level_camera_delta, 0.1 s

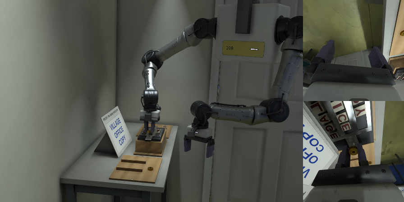R 7 492 1713, 0 100 0, 97 0 -26, 22. L 212 474 1353, 0 100 0, -79 0 62, 94. Base. Camera 612, 1 19 98, 100 -3 0

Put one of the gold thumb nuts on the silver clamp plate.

R500502500500500500478 L500500500 B500500500
